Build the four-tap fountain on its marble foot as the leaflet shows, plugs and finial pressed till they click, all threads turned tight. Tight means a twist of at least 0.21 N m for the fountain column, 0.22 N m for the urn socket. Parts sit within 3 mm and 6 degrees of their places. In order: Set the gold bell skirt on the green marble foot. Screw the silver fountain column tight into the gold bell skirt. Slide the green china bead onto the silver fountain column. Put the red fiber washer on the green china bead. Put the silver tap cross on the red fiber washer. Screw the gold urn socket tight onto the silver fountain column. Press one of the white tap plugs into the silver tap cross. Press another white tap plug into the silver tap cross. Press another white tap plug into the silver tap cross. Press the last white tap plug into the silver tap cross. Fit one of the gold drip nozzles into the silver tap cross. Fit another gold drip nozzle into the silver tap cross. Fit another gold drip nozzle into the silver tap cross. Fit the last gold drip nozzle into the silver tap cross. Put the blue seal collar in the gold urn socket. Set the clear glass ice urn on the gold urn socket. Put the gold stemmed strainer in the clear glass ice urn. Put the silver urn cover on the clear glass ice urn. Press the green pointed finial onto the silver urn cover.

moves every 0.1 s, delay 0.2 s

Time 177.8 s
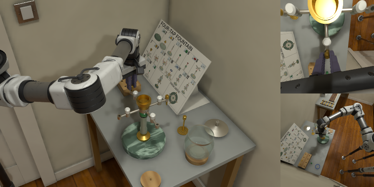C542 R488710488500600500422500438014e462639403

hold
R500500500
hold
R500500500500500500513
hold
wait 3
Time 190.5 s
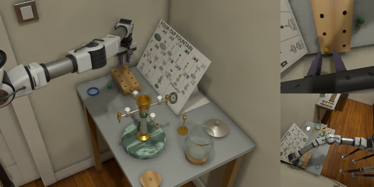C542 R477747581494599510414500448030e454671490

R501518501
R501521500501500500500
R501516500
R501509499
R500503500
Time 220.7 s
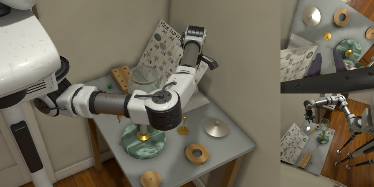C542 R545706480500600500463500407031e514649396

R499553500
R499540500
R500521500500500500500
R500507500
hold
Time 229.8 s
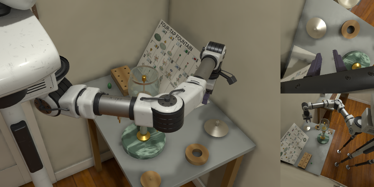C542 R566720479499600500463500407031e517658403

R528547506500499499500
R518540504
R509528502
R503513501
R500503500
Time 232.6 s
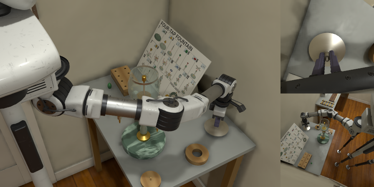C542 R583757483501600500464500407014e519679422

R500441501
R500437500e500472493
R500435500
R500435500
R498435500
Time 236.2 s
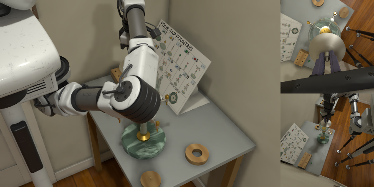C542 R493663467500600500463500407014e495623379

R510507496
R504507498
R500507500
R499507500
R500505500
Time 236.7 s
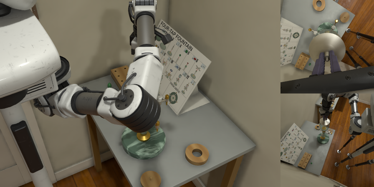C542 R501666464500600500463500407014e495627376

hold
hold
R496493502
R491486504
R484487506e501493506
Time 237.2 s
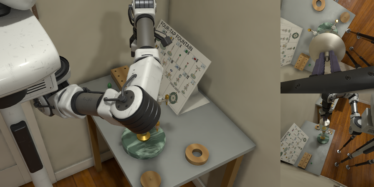C542 R501668464500600500463500407014e496628376

R479493508
R478496509
R480497509
R487498505
hold
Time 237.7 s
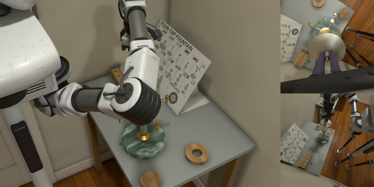C542 R492663468500600500463500407014e496623379

R500499500
hold
R502499500
R508500497
R515500493
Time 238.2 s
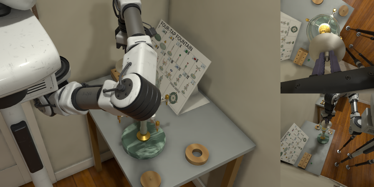C542 R489663469500600500463500407014e496622381

R521501491
R522501491
R518503493
R513506495
R507507497
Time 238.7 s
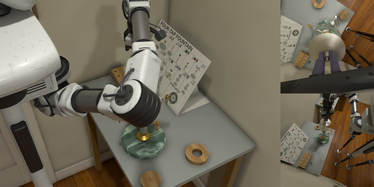C542 R497663466500600500463500407014e495625378

R502507499
R500507500
R500506500
R500503500
hold
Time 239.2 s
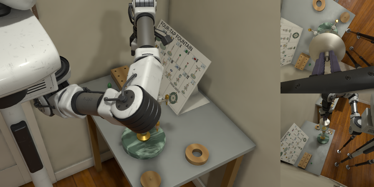C542 R501667464500600500463500407014e496628376

hold
R500501500500500500513
hold
hold
hold
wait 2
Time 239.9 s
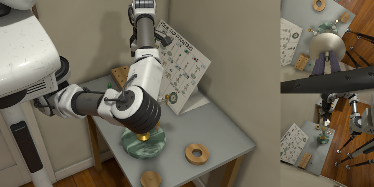C542 R501668464500600500463500407021e496628376

R500493500
R500481501
R502474509
R505475522e509485524
R507484531
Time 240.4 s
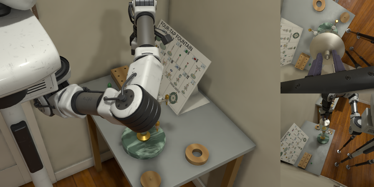C542 R501664464500600500463500407027e495626377

R509496533
R507503525
R503502512
hold
hold
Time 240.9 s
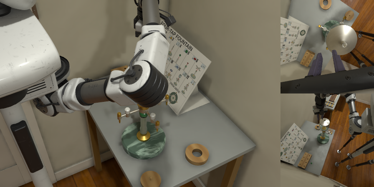C542 R504658478500600499463499407027e501620391

hold
B496500500
B486499500
B471498500
B457496500
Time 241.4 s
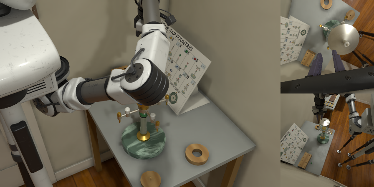C542 R504658479500600500463500407027e500620391

B447495500
B442495500
B442495500
B446495500
B454496500
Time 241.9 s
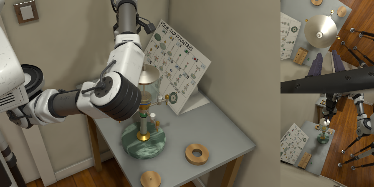C542 R485658465500600500463500407027e482620377

R501501501 B467497500
B482499500
hold
hold
hold
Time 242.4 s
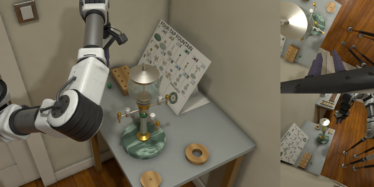C542 R467657452501600500463500407027e464620364

hold
hold
hold
hold
R499509511500500500511e508505510
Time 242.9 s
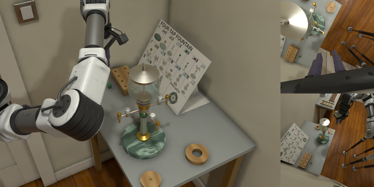C542 R468658452500600500463500407027e464620365

R497519524500499500500e520516523
R497530538500498500500e524518535
R496537546500498500500e521513542
R495540550500497500500
R495540552501496500500
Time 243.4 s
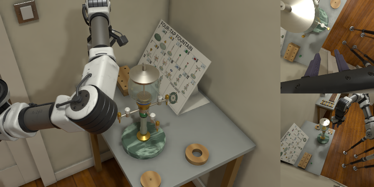C542 R467667464500600499465499406038e471625373

R495541552501496500500
R495541552501497499500
R495541552501496499500
R495541552501496500500
R495541552501496500500e502527551
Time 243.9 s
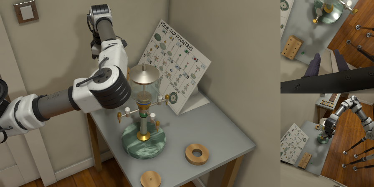C542 R464689492500600499471499404038e478631400

R496541552501496500500
R495541552501495500500
R495541552501495499500
R495541551501496499500
R496542551501497500500
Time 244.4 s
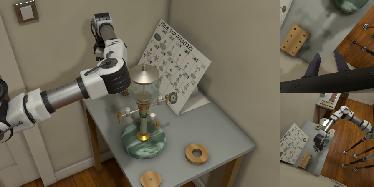C542 R461711519499600499480499402038e478645428

R497544549501496500500
R496546546501496499500
R497549541501497499500
R497551535501498500500
R499547523501498500500
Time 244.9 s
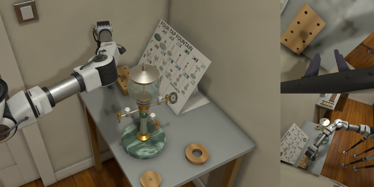C542 R458735545500600499486499401038e467660455

R500538512
R502521505
hold
R501500500
hold
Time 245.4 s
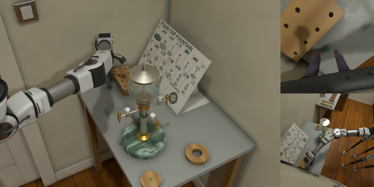C542 R457754554499600500489500401038e456674466

R500502500
R500513500
R500525500
R500529500
R500525500
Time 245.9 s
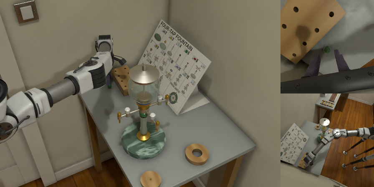C542 R457758554500600500489500401038e455675466

R500515500
R500505500
hold
hold
hold
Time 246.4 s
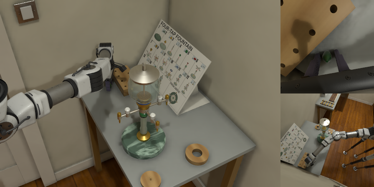C542 R457766554499600500489500401038e453681468

hold
R500500500501500500462
hold
hold
hold
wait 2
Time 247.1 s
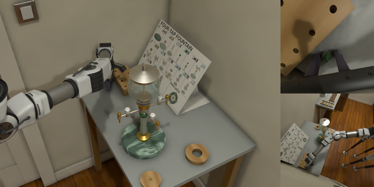C542 R457766554500600501488501401038e453680467

hold
hold
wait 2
R500489500
R500476500
R500461500
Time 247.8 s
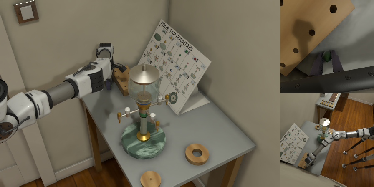C542 R457766554499600501489501401022e453681467

R500450500
R502442497
R503438492
R507437485
R509439480
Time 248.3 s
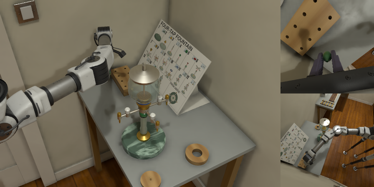C542 R458741553500600501489501401022e459668464

R512443473
R515447466
R518452460
R519456456
R521460453
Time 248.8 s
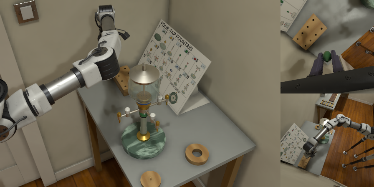C542 R464710539500600501489502401022e469650450

R522462451
R522463450e511482453
R522463450e508484453
R522463450e505484454
R522463450
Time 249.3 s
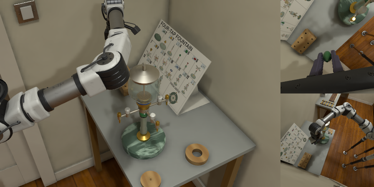C542 R475689513500600501489501401022e477637425

R522463449
R522463450499500501500
R522463450
R522464451
R520467456
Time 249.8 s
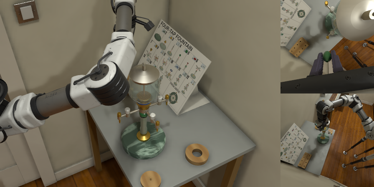C542 R487669486500600501489501401022e477628400

R517474462
R512487471499500500500
R509498480
R505501490
hold
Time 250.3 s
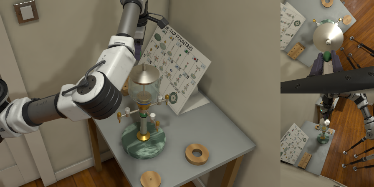C542 R496656466500600500489500401022e473623384

hold
hold
hold
R508504499e503506501
R515507499
R512509499
